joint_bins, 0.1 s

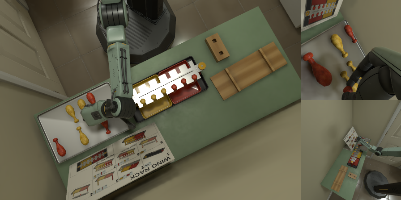R joints -40 39 60 -42 -101 52, 627 284 907, -21 -35 -91, 88 -47 -3, 4, tips 19 40 148, 21 73 150, 9 54 76, -13 51 68. Torso joints 695. Base. Camera 564 535 2028, -9 -8 -99, -56 83 -1

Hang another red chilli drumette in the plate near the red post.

128 125 134 129 127 128 0 128 128 128 128 128 128 128 128 128 128 128 128 128 128 128 128
